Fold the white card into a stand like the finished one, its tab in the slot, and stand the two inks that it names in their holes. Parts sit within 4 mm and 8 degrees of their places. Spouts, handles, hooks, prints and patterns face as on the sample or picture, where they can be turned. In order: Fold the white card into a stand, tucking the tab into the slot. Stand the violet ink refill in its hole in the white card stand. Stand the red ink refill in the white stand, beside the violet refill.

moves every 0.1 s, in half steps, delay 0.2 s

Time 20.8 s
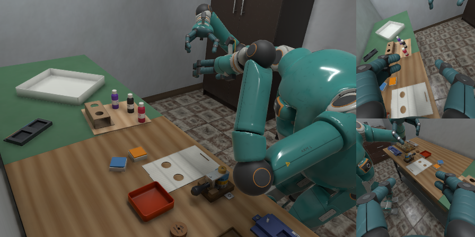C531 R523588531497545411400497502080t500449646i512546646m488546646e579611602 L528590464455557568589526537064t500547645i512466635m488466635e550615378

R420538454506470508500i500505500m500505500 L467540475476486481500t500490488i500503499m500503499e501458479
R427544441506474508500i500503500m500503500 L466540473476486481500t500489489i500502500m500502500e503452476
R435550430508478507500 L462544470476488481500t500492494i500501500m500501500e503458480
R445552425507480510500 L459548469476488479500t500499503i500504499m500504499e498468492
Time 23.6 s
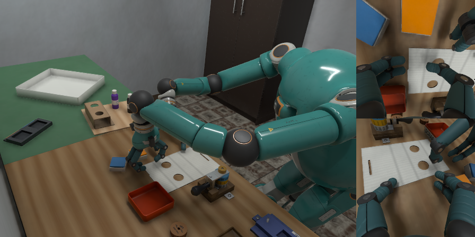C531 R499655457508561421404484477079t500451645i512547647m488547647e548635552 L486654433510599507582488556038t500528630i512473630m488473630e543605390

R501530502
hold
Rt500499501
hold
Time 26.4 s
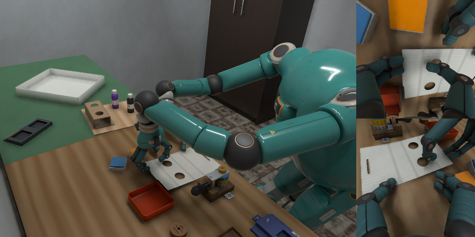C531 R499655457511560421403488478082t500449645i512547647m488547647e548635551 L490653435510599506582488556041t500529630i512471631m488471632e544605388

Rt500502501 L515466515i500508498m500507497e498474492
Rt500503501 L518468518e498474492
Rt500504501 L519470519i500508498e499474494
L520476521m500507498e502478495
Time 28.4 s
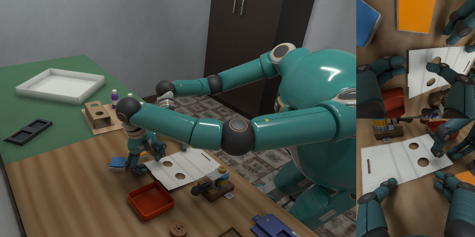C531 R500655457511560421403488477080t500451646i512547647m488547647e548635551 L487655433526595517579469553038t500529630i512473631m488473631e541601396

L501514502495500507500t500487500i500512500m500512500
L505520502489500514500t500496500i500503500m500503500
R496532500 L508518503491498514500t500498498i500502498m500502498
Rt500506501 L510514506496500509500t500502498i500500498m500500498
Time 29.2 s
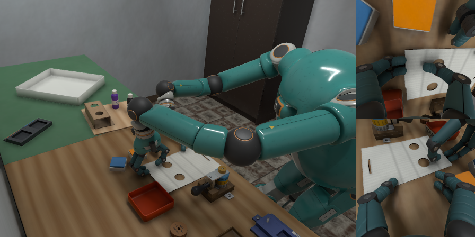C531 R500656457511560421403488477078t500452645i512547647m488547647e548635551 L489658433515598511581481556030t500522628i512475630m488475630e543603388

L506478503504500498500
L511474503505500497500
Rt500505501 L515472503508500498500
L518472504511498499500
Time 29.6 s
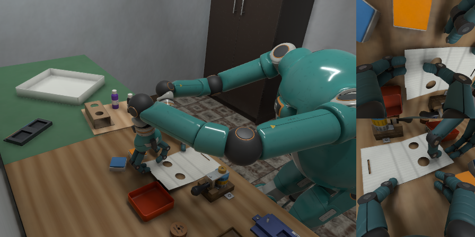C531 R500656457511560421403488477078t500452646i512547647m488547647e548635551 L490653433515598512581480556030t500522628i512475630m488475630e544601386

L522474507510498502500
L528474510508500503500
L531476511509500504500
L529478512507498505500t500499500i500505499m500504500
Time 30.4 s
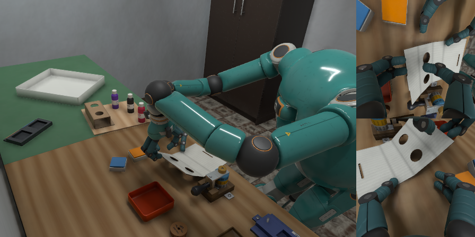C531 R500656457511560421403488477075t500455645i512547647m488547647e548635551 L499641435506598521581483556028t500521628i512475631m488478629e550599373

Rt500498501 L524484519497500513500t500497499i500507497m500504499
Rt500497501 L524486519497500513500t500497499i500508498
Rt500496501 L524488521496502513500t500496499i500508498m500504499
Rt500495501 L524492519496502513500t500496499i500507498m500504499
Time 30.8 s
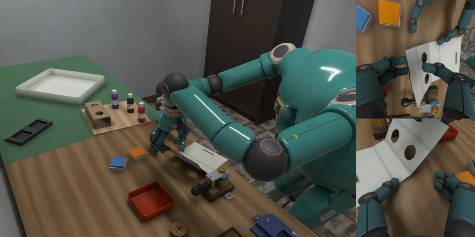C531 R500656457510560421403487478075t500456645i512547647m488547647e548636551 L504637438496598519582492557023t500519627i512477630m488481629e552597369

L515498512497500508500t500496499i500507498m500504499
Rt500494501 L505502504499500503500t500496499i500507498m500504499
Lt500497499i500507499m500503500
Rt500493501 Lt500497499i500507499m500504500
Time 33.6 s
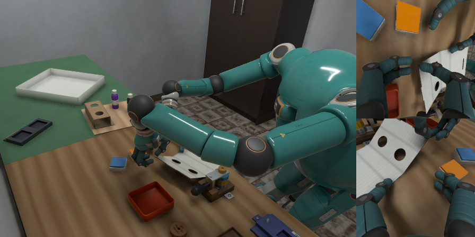C531 R495656457492560421401489501086t500444645i512547647m488547647e551637555 L488649433515592535578467553013t500516629i512486630m488485630e547603380

Rt500512502 L487510493
Rt500511501 L492506497
Rt500511501
hold
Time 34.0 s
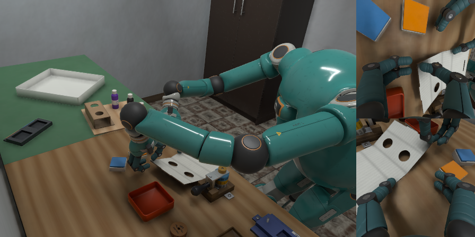C531 R496656457491560420401488502081t500450646i512547647m488547647e551638555 L486650432516592536578466553013t500516629i512486630m488485630e546604382

L497502499
hold
Rt500508500
L495504498
Rt500507500
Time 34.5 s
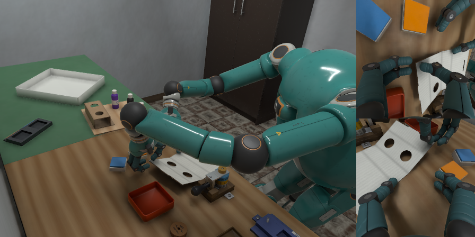C531 R496656457491560420401488502078t500452646i512547647m488547647e551638555 L486650432516592536578466553013t500516629i512486630m488485630e546604382

L496504500
Rt500505500 L496504500
Rt500504500
R495530503 L497502499499498498500t500504500i500495500m500495500
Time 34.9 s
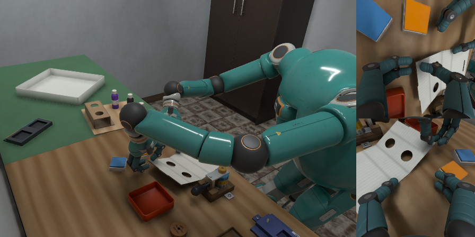C531 R496656457490560420401488503077t500454646i512547647m488547647e551638555 L486650432516592536578466553013t500516629i512486630m488485630e546604383

R496514502506498508500t500504501 L497504499496492497500t500512500i500487500m500487500
R497494499506496508500t500503501 L499504498493484495500
R499484498505490509500 L501504497490480494500
R504478495502482508500t500499500 L504502498490482494500m500497500
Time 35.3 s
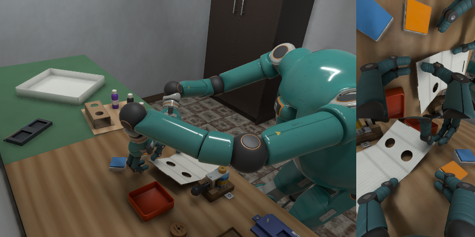C531 R495655457491561422401487501075t500456646i512547647m488547647e550637555 L486651431515593534574466559032t500525629i512476631m488476630e545604383

R511484494500476504500t500496500 L508504498491490496500t500501501
R514490493501470502500t500495499 L512504496490498498500
R514496493500468500500 L513504495490502498500
R513500491500468500500 L513504495492502497500
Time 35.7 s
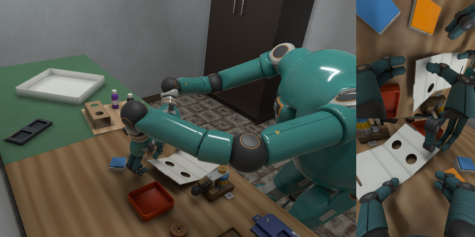C531 R497652456500562421402484487077t500454646i512547647m488547647e547634552 L487651431516594529567468567038t500528630i512473631m488473630e546603382

R511506494500474500500 L512506496492502497500
R507506496500484500500 L512506496492502497500t500500499
R504506498500492500500 L514504497492502497500
L513502495492502497500
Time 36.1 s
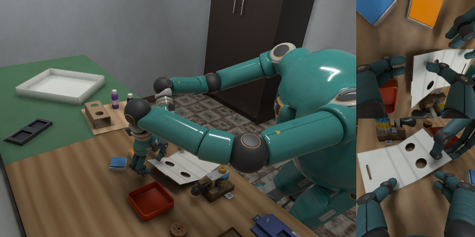C531 R500652454517562423407484466079t500451645i512547647m488547647e545632547 L490652430518596522568472568038t500528630i512473631m488473630e546603382

L507502496495502498500
hold
hold
hold
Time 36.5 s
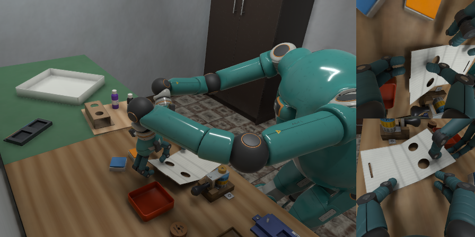C531 R500652454518562423408484465079t500451645i512547647m488547647e545632547 L492653429519597518569474568038t500528629i512473631m488473630e546602382

hold
hold
L504500503
hold
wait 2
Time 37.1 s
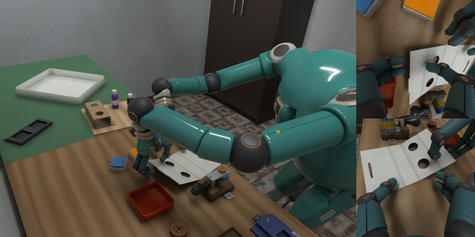C531 R500652454518562423408484465079t500451645i512547647m488547647e545632547 L492652429519597518569474568038t500528629i512473631m488473630e546602381

R497508499
R494518501
R494526501499498498500
R497526499
R499526498
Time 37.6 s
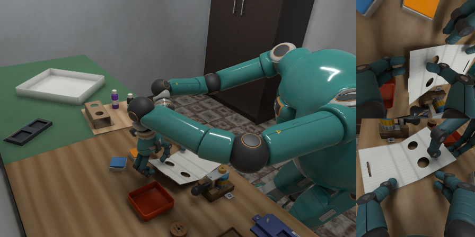C531 R499655455519561423408484465079t500451645i512547647m488547647e545632546 L492652429519597518569474568038t500528629i512473631m488473630e546602381

R500530500t500500501
R500532500
hold
hold
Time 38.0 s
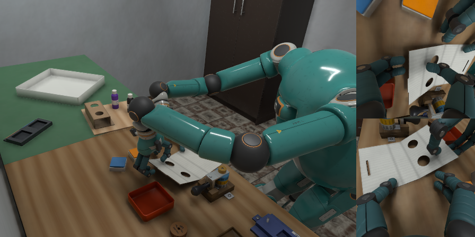C531 R499655455521560423408486465079t500452645i512547647m488547647e545632545 L492652429519597518569474568038t500528629i512473631m488473630e546602381

R499532498 L504502507t500492500i500508500m500508500
R499536498502502508500t500499502 L511504512t500488500i500512500m500512500
L516506510501500502500i500511500m500511500
L517506502504500503500t500500499i500501499m500501499
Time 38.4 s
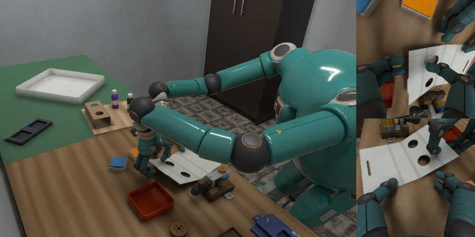C531 R499655455521560423407487465079t500451645i512547647m488547647e544632545 L494653431519597518569474568026t500522629i512479631m488479631e546603381

R501538497 L516496496506498503500t500504500i500503500m500503500
L514486493507498505500t500501500
L512476498504498507500t500497500
L511470503502498508500t500499500i500501500m500501500
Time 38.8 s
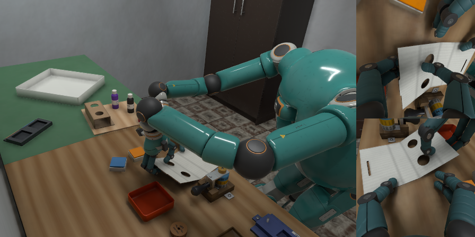C531 R499655455522560423407488465079t500452646i512547647m488547647e544632545 L498652431515597521569474568020t500521629i512484631m488484631e549604375

L508468507502498508500t500495498i500504498m500503498
Rt500499501 L509468509500498509500t500492496i500507496m500506496
L510470511499498512500t500492496i500507496m500507497
L510472515500498513500t500494498i500506497m500506498
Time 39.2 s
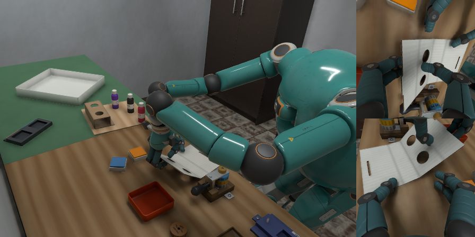C531 R499655455522560423407488465079t500452646i512547647m488547647e544632544 L501645432508597522569479569011t500515627i512487630m488487629e551601371

L513474516497500513500t500503504i500496503m500496503
L515474519497500513500t500505504i500494503m500493503
L517476520497500515500t500505503i500493503m500493503
L518478522497500515500t500502501
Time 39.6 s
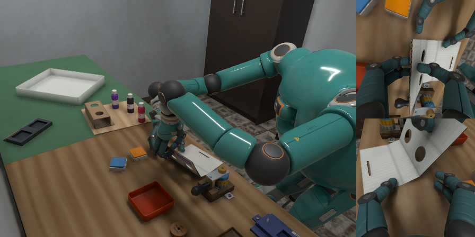C531 R499655455522560423407488465079t500452646i512547647m488547647e544632544 L503640435500598520571486569007t500513628i512488630m488488630e553599368

Rt500498501 L522482525494500514500m500498501
L522484525491500514500i500501499
L513490516m500501499
L503498505499500503500i500503498m500502499
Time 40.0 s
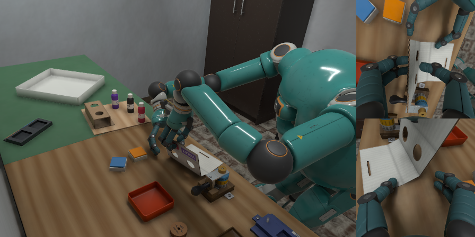C531 R499655455522560423407488465079t500451646i512547647m488547647e544632544 L509635440487598515571499570017t500516630i512482632m488482632e553596368

Lm500503498
Rt500498500 Li500504498
Lt500497500i500502499m500501499
L498502496t500496500i500501499
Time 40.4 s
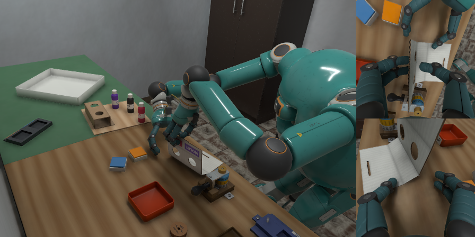C531 R499655455522560423407488465079t500451646i512547647m488547647e544632544 L509635441485598515571500570015t500516630i512483631m488483631e552596368

L499504494501500502500t500496500
Rt500499501 L499504494504500503500t500497500
L497504495t500497500
L497504495499500503500t500497500
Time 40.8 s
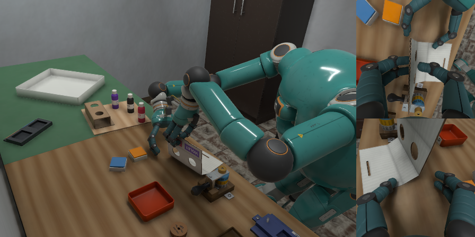C531 R499656455522560423407488465079t500451645i512547647m488547647e544632544 L509635440484597516571500570011t500511630i512483631m488483631e553596367

L495502496497500504500t500497500
L495502496496500505500t500497500
Rt500499502 L493502495494500505500t500497500
L493502495489500510500t500499500
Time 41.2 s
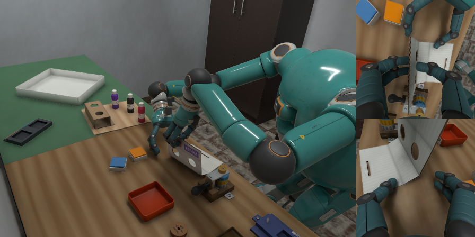C531 R499656455522560423407488465079t500451645i512547647m488547647e544632544 L509635439482597515571503570008t500508630i512483631m488483631e554596366

L492504493485500515500t500500498i500503498m500503498
L491508491481500519500t500496496i500507497m500507497
L488512490478500523500t500492493i500510495m500509495
L489512492479500520500t500492494i500509495m500508496
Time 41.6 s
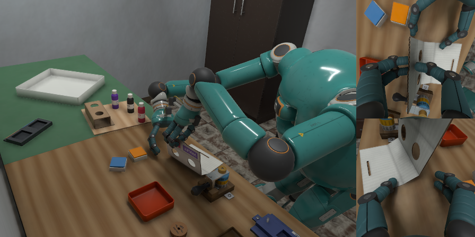C531 R499655455522560423407488465079t500451646i512547647m488547647e544632544 L507636438471596505570518569003t500506628i512485630m488486629e553595367

L492508493484500517500i500510495
L492508493485500515500t500492495m500508497
L491510491483500515500
Rt500498500 L489514492481502519500m500508496
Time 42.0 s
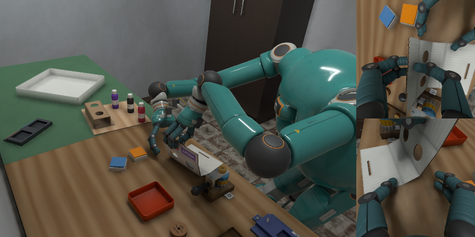C531 R499655454522560423407488465078t500452646i512547647m488547647e544632544 L505638436459591492566536566003t500506627i512485630m488487629e552595369

Rt500497500 L490518489476502524500
R499540503 L490524489474500525500
L490526489474500525500
L490530489474500525500e487502523
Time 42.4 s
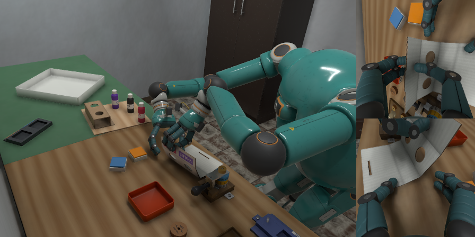C531 R499656454521560423407488465078t500452646i512547647m488547647e544632544 L503641434445581478559556559004t500506626i512483632m488486630e550596373

L490534489473502523500e485492528
R499538503 L491536491475502522500t500493497i500513493m500510495e485490528
Rt500496500 L492534493481500519500e486492530
L495526494485500515500e488494524
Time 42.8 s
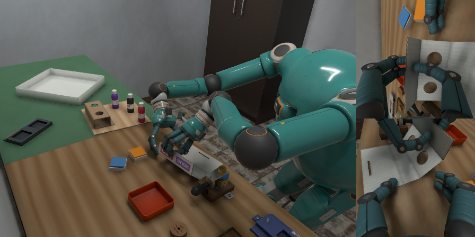C531 R499656454521560423407488465079t500452645i512547647m488547647e544632544 L501646432432564465547575547003t500505626i512484631m488486630e547595378

R499540503 L495518496490500507500e491492518
L499502498499500498500e497482504
Rt500496501 L502484504507500492500t500491495e502468495
L509466509516500483500e507444487
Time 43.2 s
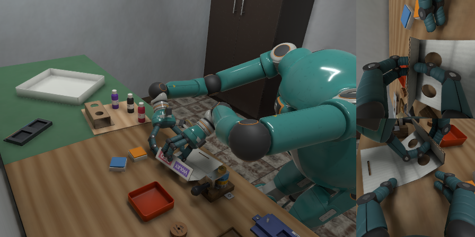C531 R499656454521559422407488466079t500451645i512547647m488547647e544632544 L501648431428558462542580542001t500506627i512486630m488488630e545593382

L512456514522500477500e513438477
L515454517525500474500e516452478
Rt500496501 L517458520526500473500
L522464525526500473500
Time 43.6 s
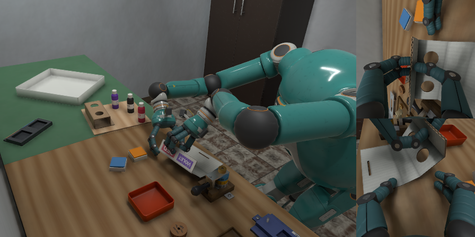C531 R499656454521560422407488466079t500451645i512547647m488547647e544632544 L504640435438573471553567552000t500506628i512488629m488489629e547582378

L526468529527500475500t500489493i500508496m500508496
Rt500496501 L530472536527500475500
L533476537527500475500
L526480532524500476500
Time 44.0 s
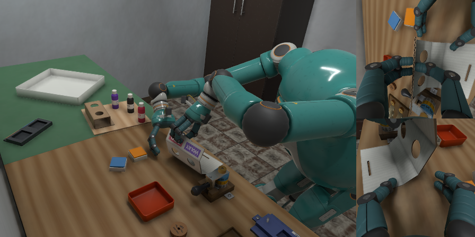C531 R499656454521560423407488465079t500451645i512547647m488547647e544632544 L511634441454588487564544563000t500505628i512490629m488489629e549578375

L516488523519500481500e503512492
L505496509512500489500
L491504496508500494500
L477510482506500495500
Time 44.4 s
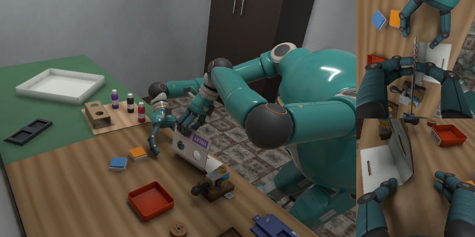C531 R499656454521560423407488465079t500451646i512547647m488547647e544632544 L516631446466594499569526568000t500505629i512490629m488489629e550580373

L468516474504500495500
L457524461503500496500
L455528456
L468520469
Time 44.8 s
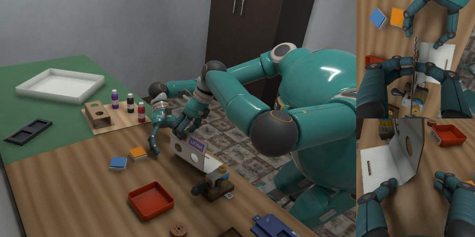C531 R499656454521560423407488465079t500451646i512547647m488547647e544632544 L509634439469595502570521569000t500504629i512489629m488489629e553582368

L486510487
hold
hold
L497504499t500490493i500507497
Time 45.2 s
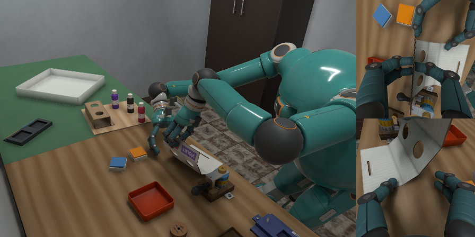C531 R499656454521559422407488466079t500451646i512547647m488547647e544632544 L506636437469595503570521568000t500504629i512489629m488489629e554583366

Lt500497502i500502502m500501504
Lt500520517i500479517m500480517
Lt500549521i500455520m500455520
Lt500558514i500443511m500443511
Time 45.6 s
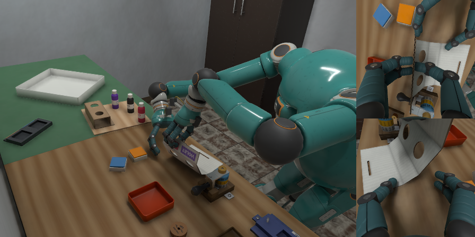C531 R499656454521560423407488465079t500451646i512547647m488547647e544632544 L506636437469595502570521569019t500514640i512478642m488478642e554583366

Lt500548500i500458500m500458500
Lt500527495
Lt500514496i500491497m500492497
Lt500505499i500496499
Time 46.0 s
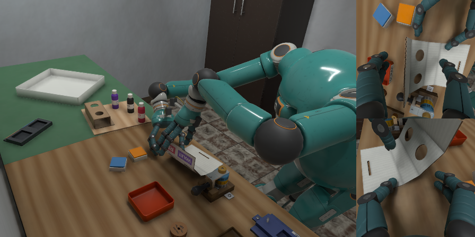C531 R499656454521560423407488465079t500451646i512547647m488547647e544632544 L506636437469595502570521569122t500569647i512430647m488430648e554583366

Lt500503500
Lt500502499m500499500
L494496497t500496499i500505500m500505500
L480470483498500496500t500488499i500513500m500513500
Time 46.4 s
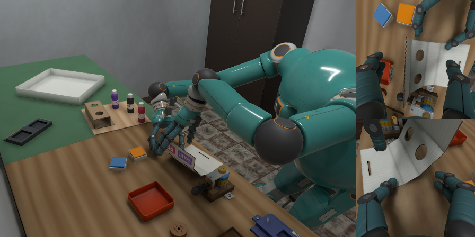C531 R499656454521560422407488465079t500451646i512547647m488547647e544632544 L506636437469595502570521569126t500575646i512426646m488426646e554583366

L465442471496502497500t500488500i500512500m500512500
L460438467496502497500t500490500i500511500m500511500
L461452464497500499500t500493500i500512500m500511500
L456468459496500502500t500494500i500510500m500505500
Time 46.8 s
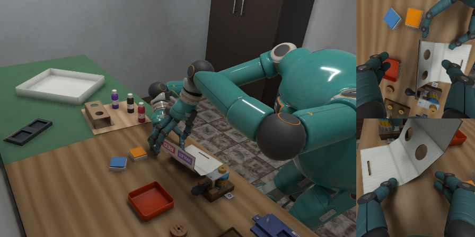C531 R499656454521560422407488465079t500451646i512547647m488547647e544632544 L500625431470596501571521567102t500561646i512441647m488442647e555579366

L452480455t500494500i500504500m500504500
L456488459498500501500t500494500i500502500m500504500
L465496467498500501500t500500501i500505500m500506500
L475514477t500501500i500502500m500502500
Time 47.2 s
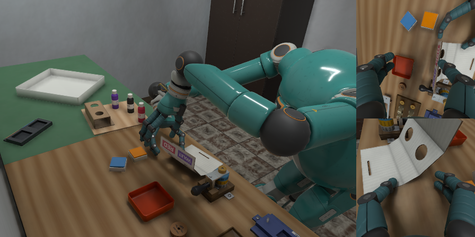C531 R499656454521560423407488465079t500451646i512547647m488547647e544632544 L492620423470595500571523567090t500554646i512448647m488447647e556577365

L485532488t500499500i500502500m500502500
L491544496t500489500i500507500m500508500
L497548499503500496500t500497500i500499500m500499500
L505538506507500492500t500500499
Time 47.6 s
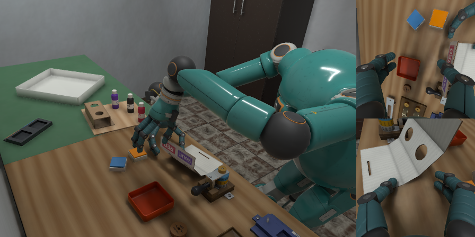C531 R499656454521560423407488465079t500451646i512547647m488547647e544632544 L489627420469595499571523567079t500549646i512454647m488454647e556580365

L513524516511500490500
L531506534509500491500
Rt500495500 L548492549507500492500e497490506
L554484557507500492500e496484509
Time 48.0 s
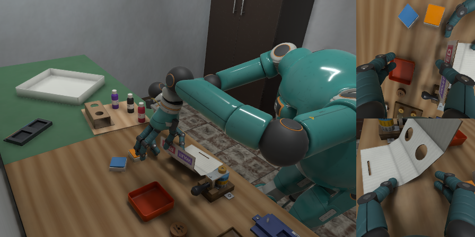C531 R499656454521560423407488465079t500451646i512547647m488547647e544632544 L495630425476597505572514568084t500551645i512450647m488450647e556583364

L552486557509500491500
L540498542512500489500
L525512527513500486500
L516524519514500484500
